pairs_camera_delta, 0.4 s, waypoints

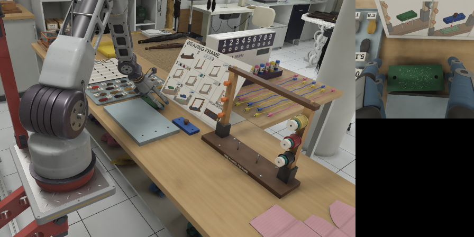R -112 -96 1371, 38 53 76, 65 43 -62, 126, tips 19 -74 147, 18 75 147, -18 74 147, -18 -74 147. Base. Camera 648, 8 -86 -51

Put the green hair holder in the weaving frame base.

position x=+0 y=+0 z=+0 rotation rx=+0.0 ry=+0.1 rz=+0.1 grip=-17 thumb thumb_x=+0 thumb_y=+10 thumb_z=+0 index index_x=+0 index_y=-12 index_z=+1 middle middle_x=+0 middle_y=-10 middle_z=+1 ring ring_x=+0 ring_y=+12 ring_z=+1 | base forward=+0 left=+1 turn_left=+0.0
